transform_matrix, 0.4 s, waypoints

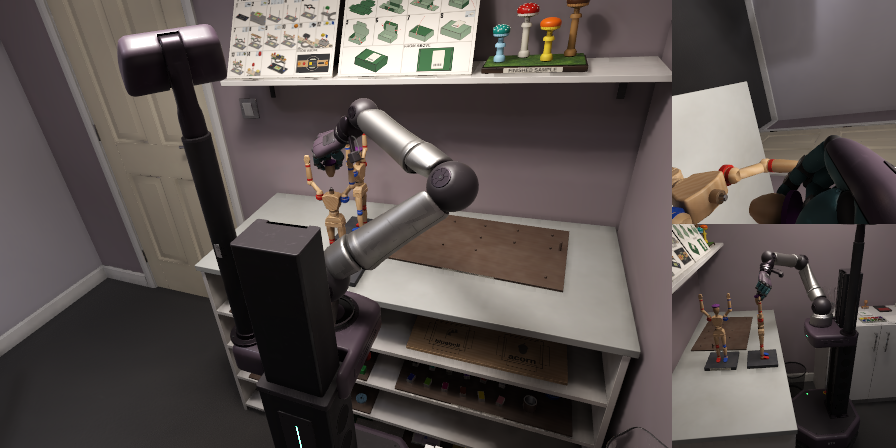R 428 140 367, 54 19 -82, -33 94 0, 14, tips 15 26 124, 15 66 126, 7 45 63, -10 43 56, -22 42 51. Base. Camera -644 -399 859, 77 39 -50, 39 -91 -10
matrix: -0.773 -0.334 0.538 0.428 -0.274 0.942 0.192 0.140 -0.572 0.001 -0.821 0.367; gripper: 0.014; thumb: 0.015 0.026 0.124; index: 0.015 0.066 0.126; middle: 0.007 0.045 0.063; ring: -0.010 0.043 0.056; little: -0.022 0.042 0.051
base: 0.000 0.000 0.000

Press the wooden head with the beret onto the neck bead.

matrix: -0.772 -0.339 0.538 0.421 -0.279 0.941 0.194 0.140 -0.572 0.000 -0.821 0.340; gripper: 0.000; thumb: 0.016 0.043 0.119; index: 0.018 0.048 0.120; ring: -0.010 0.044 0.055; little: -0.021 0.042 0.052
